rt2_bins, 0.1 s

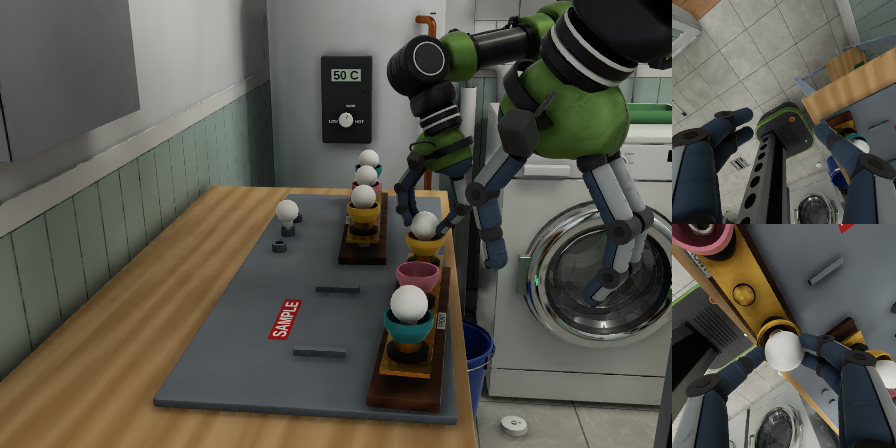R 363 -29 129, 19 -10 -98, 86 -46 21, 34, tips 0 -28 145, 12 24 147, -12 24 146. L 277 485 271, 0 0 -100, 81 -59 0, 67, tips 0 43 145, 12 -42 147, -12 -41 147. Base. Camera 373 971 470, 12 -94 -33, -99 -13 -1

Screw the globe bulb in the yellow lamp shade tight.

0 128 128 128 128 129 88 216 128 128 128 128 128 128 128 128 128 128 128 128 128 128 128 118 128 128 128 128 128 128 128 128 128 128 128 128
